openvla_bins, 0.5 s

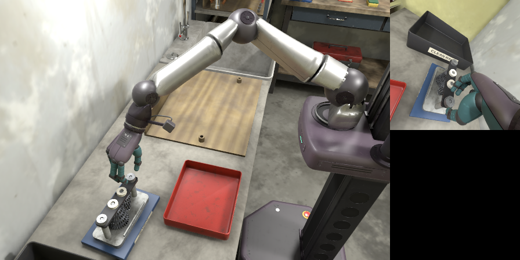R -188 125 882, -2 73 68, -59 54 -60, 37, tips 15 20 124, 23 73 125, 6 72 125, -10 40 66, -21 39 59. Base. Camera 1697, 1 -73 -68

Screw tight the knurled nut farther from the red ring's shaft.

127 132 132 128 141 139 96 128 128 128 128 128 128 128 128 128 128 128 128 128 128 128 128 128 128
